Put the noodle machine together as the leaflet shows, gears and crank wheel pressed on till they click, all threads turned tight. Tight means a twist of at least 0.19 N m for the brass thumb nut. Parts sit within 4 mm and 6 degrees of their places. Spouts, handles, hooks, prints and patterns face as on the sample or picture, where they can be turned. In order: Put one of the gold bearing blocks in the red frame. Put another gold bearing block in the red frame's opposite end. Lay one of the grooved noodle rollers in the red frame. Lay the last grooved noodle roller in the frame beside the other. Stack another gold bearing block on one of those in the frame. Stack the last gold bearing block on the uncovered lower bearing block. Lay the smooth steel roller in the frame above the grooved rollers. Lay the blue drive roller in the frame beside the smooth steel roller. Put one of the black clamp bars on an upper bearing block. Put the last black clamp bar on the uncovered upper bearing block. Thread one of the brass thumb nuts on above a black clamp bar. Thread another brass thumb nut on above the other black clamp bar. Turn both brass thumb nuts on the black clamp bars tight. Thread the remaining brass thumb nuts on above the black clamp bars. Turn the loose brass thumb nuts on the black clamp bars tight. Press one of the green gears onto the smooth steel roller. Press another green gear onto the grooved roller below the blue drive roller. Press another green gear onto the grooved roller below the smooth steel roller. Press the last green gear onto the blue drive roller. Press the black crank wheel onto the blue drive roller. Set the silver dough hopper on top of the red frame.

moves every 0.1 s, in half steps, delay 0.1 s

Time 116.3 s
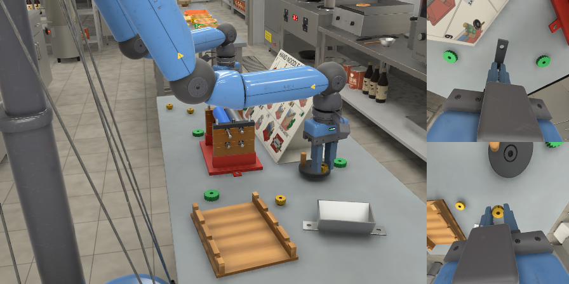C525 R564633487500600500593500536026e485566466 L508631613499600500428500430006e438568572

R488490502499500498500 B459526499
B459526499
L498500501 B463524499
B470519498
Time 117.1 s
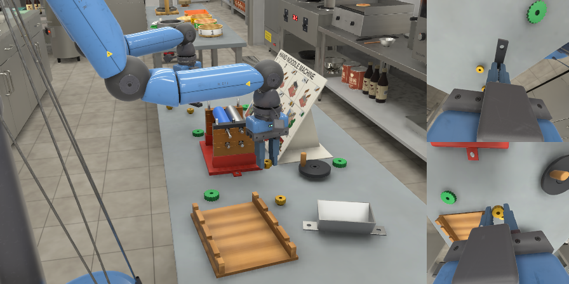C525 R531632492501600500594499535026e454566471 L475630618501600500428500431006e407568578

hold
hold
hold
L502490487500492500500 B500500500
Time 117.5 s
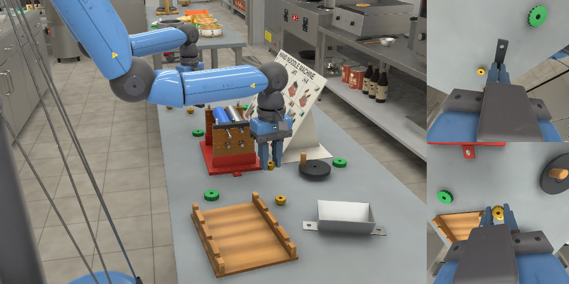C525 R533633491500600500594500535026e455566471 L477631618500600500428500431006e407568578

L516482471500484500500
L534468445500470500500
L548458421500456500500
L555450408500448500500
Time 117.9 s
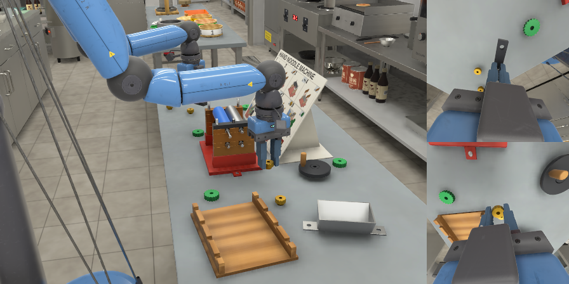C525 R532632492501600500594500535026e455566471 L480627611500600500437500422006e408567576

L554446404500446500500
L554444404497444499500
L554446407497446499500
L550452416500452500500
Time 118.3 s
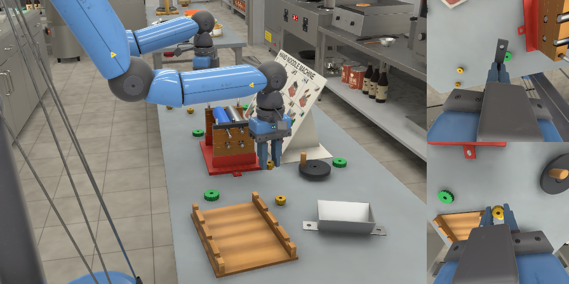C525 R532632491500600500594500535026e455566471 L492615590500600500473500404006e415566571

L543460429500458500500
L533470443498466501500
L526478456497474499500
L518486470499482498500
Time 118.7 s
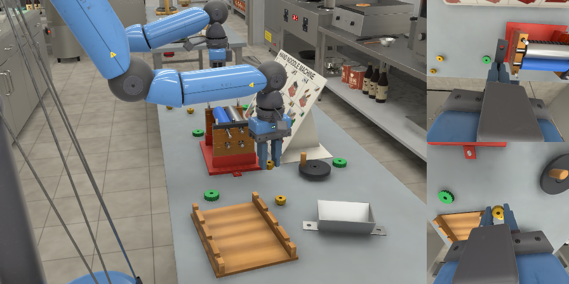C525 R532632491500600500594500535026e455566471 L502607574500600500505500400006e424562566

L508494482500488500500
L502498492
hold
hold
